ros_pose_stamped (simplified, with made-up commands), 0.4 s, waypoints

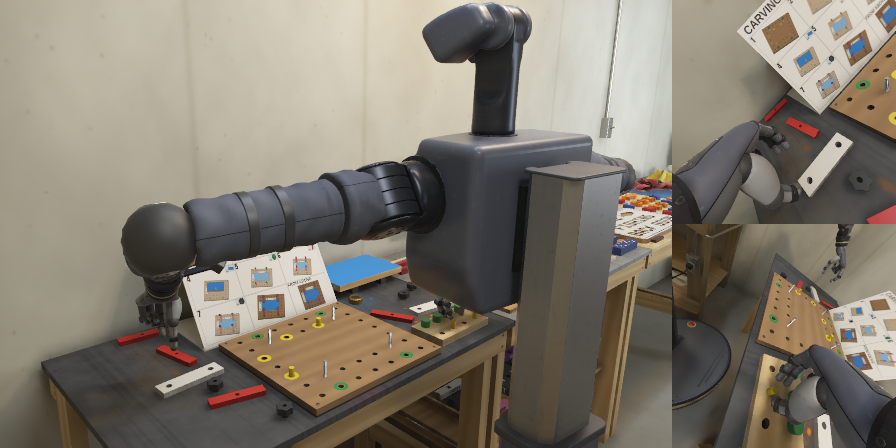R 318 -224 43, 0 0 -100, 18 98 0, 20, tips 15 29 124, 23 65 125, 6 64 126, -10 40 66, -22 40 59. L 468 441 100, 0 0 -100, -99 13 0, 51, tips 15 -14 124, 24 -80 125, 6 -80 125, -10 -40 66, -22 -39 59. Base. Camera -595 761 628, 80 -55 -26, -56 -83 0
right_pose: {position: {x: 0.3181, y: -0.2236, z: 0.0431}, orientation: {x: 0.091, y: 0.996, z: -0.002, w: 0.000}}
right_gripper: {position: 0.0204}
right_thumb: {thumb_x: 0.0151, thumb_y: 0.0291, thumb_z: 0.1243}
right_index: {index_x: 0.0233, index_y: 0.0646, index_z: 0.1253}
right_middle: {middle_x: 0.0060, middle_y: 0.0644, middle_z: 0.1256}
right_ring: {ring_x: -0.0096, ring_y: 0.0401, ring_z: 0.0659}
right_little: {little_x: -0.0218, little_y: 0.0396, little_z: 0.0591}
left_pose: {position: {x: 0.4684, y: 0.4411, z: 0.1000}, orientation: {x: 0.658, y: -0.753, z: 0.002, w: 0.001}}
left_gripper: {position: 0.0512}
left_thumb: {thumb_x: 0.0152, thumb_y: -0.0136, thumb_z: 0.1244}
left_index: {index_x: 0.0238, index_y: -0.0795, index_z: 0.1254}
left_middle: {middle_x: 0.0058, middle_y: -0.0800, middle_z: 0.1254}
left_ring: {ring_x: -0.0096, ring_y: -0.0398, ring_z: 0.0658}
left_little: {little_x: -0.0216, little_y: -0.0391, little_z: 0.0593}
base: {forward: 0.0000, left: 0.0000, turn_left: 0.000}

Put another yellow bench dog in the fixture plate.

right_pose: {position: {x: 0.3176, y: -0.2236, z: 0.0319}, orientation: {x: 0.091, y: 0.996, z: -0.002, w: 0.000}}
right_gripper: {position: 0.0201}
right_thumb: {thumb_x: 0.0147, thumb_y: 0.0287, thumb_z: 0.1243}
right_index: {index_x: 0.0233, index_y: 0.0647, index_z: 0.1253}
right_ring: {ring_x: -0.0096, ring_y: 0.0400, ring_z: 0.0659}
right_little: {little_x: -0.0217, little_y: 0.0396, little_z: 0.0591}
left_pose: {position: {x: 0.4681, y: 0.4411, z: 0.1002}, orientation: {x: 0.658, y: -0.753, z: 0.002, w: 0.001}}
left_gripper: {position: 0.0506}
left_thumb: {thumb_x: 0.0152, thumb_y: -0.0132, thumb_z: 0.1244}
left_index: {index_x: 0.0238, index_y: -0.0797, index_z: 0.1254}
left_middle: {middle_x: 0.0058, middle_y: -0.0799, middle_z: 0.1253}
left_ring: {ring_x: -0.0097, ring_y: -0.0398, ring_z: 0.0656}
left_little: {little_x: -0.0215, little_y: -0.0393, little_z: 0.0597}
